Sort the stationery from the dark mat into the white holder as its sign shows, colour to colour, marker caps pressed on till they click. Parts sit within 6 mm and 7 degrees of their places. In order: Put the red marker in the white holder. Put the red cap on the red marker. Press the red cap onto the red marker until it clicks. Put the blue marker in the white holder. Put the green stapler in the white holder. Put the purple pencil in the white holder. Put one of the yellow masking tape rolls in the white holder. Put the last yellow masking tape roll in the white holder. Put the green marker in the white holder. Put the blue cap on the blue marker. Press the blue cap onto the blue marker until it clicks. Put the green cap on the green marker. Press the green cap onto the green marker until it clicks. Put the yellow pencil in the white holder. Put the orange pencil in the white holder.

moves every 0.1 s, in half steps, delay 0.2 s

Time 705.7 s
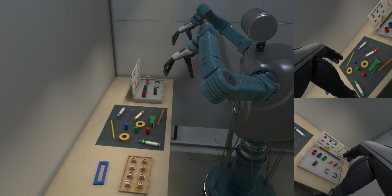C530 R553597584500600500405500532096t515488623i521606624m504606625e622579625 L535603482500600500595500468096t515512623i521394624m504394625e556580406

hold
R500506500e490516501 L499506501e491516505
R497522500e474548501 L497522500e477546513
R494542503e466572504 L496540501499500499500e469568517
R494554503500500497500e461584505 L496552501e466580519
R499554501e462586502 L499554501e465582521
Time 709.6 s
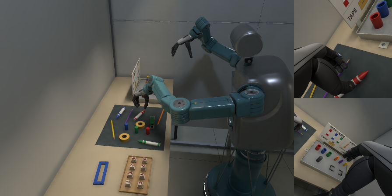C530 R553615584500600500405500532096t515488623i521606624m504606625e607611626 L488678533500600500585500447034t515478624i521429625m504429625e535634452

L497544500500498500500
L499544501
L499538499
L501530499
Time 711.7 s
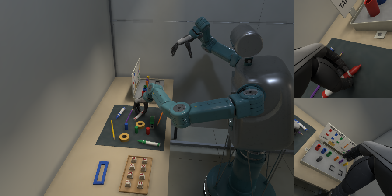C530 R553615584500600500405500532096t515488623i521606624m504606625e607611626 L487690533500600500586500448015t515470624i521441626m504440625e536640452

Lt501483494i499510496m501505498
Lt502483495i499511497m500506498
Lt502484495
hold
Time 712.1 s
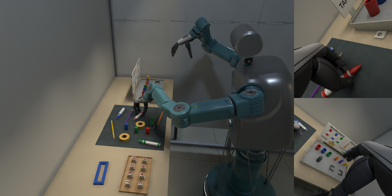C530 R553615584500600500405500532096t515488623i521606624m504606625e607611626 L487690533500600500586500448013t515468624i521441625m504440625e536640452

Li499511496
hold
L500498500
L500486500
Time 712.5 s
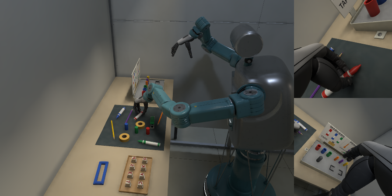C530 R553615584500600500405500532096t515488623i521606624m504606625e607611626 L487690533500600500586500448013t515468624i521441626m504440625e536640452

L500470500503498500500e495480494
L507452499513492494500
L514438501526486484500
L527426506539480478500
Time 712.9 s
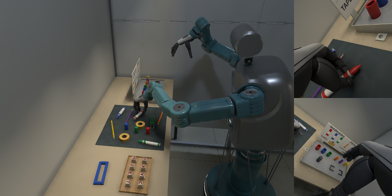C530 R553615584500600500405500532096t515488623i521606624m504606625e607611626 L488684533501600504587501450012t515468624i520441626m504440625e535637450

L538418509548474476500
L544416517554472476500
L544416522556472479500
L542418529558472483500e507518475
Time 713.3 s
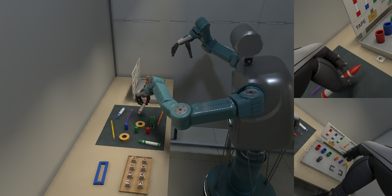C530 R553615584500600500405500532096t515488623i521606624m504606625e607611626 L494670536512594533593500464012t515468624i520441626m504440625e536638442

L540422539557472486500e508522490
L533430554557472489500e508534515
L521444568559472490500
L496468579558470493500
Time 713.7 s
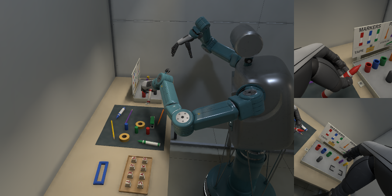C530 R553615584500600500405500532096t515488623i521606624m504606625e607611626 L503652545511570570599501484012t515468624i520441626m504440625e537643440

L473494586560470497500
L457520584561470502500
L450538580559472503500
L455544567552474507500e583580601
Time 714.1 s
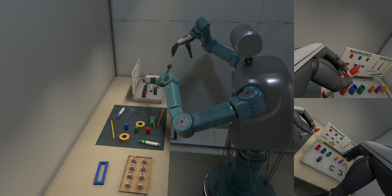C530 R553615584500600500405500532096t515488623i521606624m504606625e607611626 L500645562495534594600500505012t515468624i520441626m504440625e544660455

L466542555541478506500e576554593
L484530533522488504500e551528559
Le521510524
L499504501501498501500
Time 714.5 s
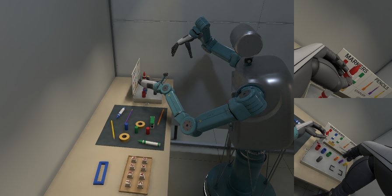C530 R553615584500600501405500532096t515488623i521606624m504606625e607611626 L491651575479501598598499521012t515468624i520441626m504440625e558671473

hold
Lt501484495
hold
L500508500501498501500e499502499
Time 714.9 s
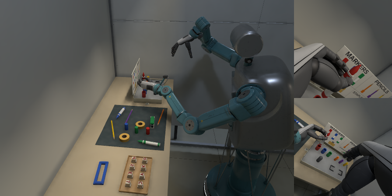C530 R553615584500600500405500532096t515488623i521606624m504606625e607611626 L491652576478499597597500522012t515468624i520441626m504440625e559672474

L500520500503500503500e503506497
L500526500503500503500e504506496
L500522500e502502496
L501514501e500500497
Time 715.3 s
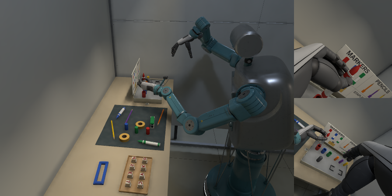C530 R553615584500600500405500532096t515488623i521606624m504606625e607611626 L491655576477498597597501523012t515468624i520441625m504440625e559673473

Le499500499
hold
hold
hold
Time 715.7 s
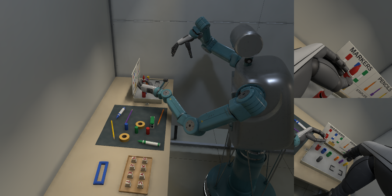C530 R553615584500600500405500532096t515488623i521606624m504606625e607611626 L491657576477497597597501523012t515468624i520441625m504440625e559673473

L501502499501502501500
L500502497
L499504499
L500506500
L500512500
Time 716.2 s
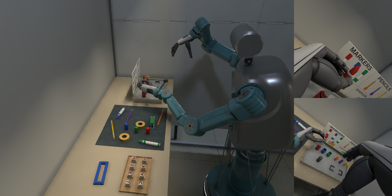C530 R553615584500600500405500532096t515488623i521606624m504606625e607611626 L491657576478497597598502522012t515468624i520441625m504440625e559673473

L500520500
L500530500e506504500
L501538501e503502497
L500538500499500501500e500502497
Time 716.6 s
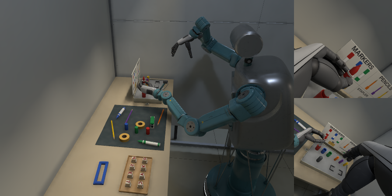C530 R553615584500600500405500532096t515488623i521606624m504606625e607611626 L491661576478497597598502522012t515468624i520441625m504440625e561674473

L500532500e500502497
L500518500e499500499
L500506500
hold
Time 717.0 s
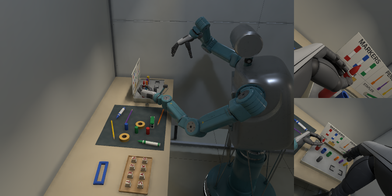C530 R553615584500600500405500532096t515488623i521606624m504606625e607611626 L491668576478497598598502522012t515468624i520441625m504440625e561675473

hold
L499502499t500488497i500508497m501504499
Lt500496499i500503499m500501499
L500500497t500501500i500499500m500499500
L502500496t500501500i500499500e507506499
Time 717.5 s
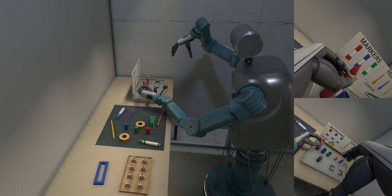C530 R553615584500600500405500532096t515488623i521606624m504606625e607611626 L491668576478497598598502522014t515469624i520440626m504440625e560674473

L502500490t500501500i500498500m500498500e509510495
L504496483t500502500i500498500m500497500e505512485
L506488468497500500500t500505500i500493500m500494500
L510482451493500498500i500493500m500494500
